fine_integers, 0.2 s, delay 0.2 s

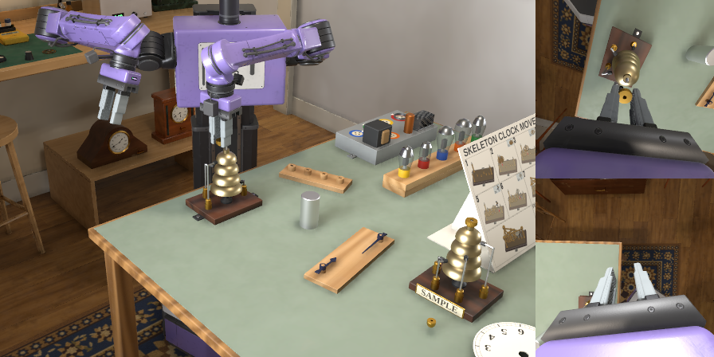R 495 -338 259, 29 -29 -91, -72 -70 0, 34. L 532 -70 204, 0 0 -100, 72 69 0, 23. Base. Camera 2053 -203 917, -87 15 -47, 15 99 3
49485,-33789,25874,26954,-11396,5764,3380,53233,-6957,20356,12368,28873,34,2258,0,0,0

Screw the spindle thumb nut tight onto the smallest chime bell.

49479,-33790,25870,26954,-11397,5763,3380,52721,-6409,20355,12343,28874,7,43,2,0,0
